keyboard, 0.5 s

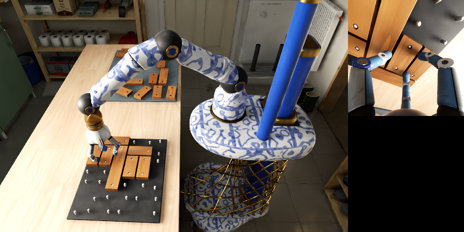R -293 783 634, 0 100 0, -100 0 5, 62, tips 0 -43 147, 32 19 146, -32 19 146. Base. Camera 822, -1 68 73, 100 1 0

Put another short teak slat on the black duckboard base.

> r27 w53 q9 z18 thumb 0 -3 0 index 9 5 0 middle -9 5 0
